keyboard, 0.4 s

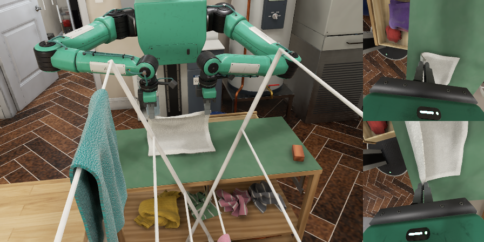R -140 584 1001, -2 100 9, 9 9 -99, 4. L 81 584 1019, -1 100 9, 8 9 -99, 5. Base. Camera 1531, -2 53 85, 100 4 0

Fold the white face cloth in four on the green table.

R> d2 f8 s30 i3 L> d2 f8 s30 i3 x1
